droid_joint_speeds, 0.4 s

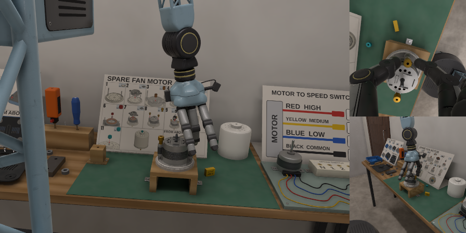R joints 14 58 -12 115 -146 -1 -70, 566 -279 944, 4 -19 -98, -96 -28 2, 25, tips 0 -25 176, 30 125 156, 0 23 178, -30 124 157. Torso joints 795. Base. Camera -286 -278 1285, 95 6 -32, 9 -99 6

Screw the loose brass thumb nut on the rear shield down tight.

[0.00, 0.00, 0.00, 0.00, 0.00, 0.01, 0.00, 0.84, 0.000, 0.000, 0.000, 0.000, 0.000, 0.000, 0.000, 0.000, 0.000, 0.000, 0.000, 0.000, 0.000, 0.000, 0.000, 0.000]
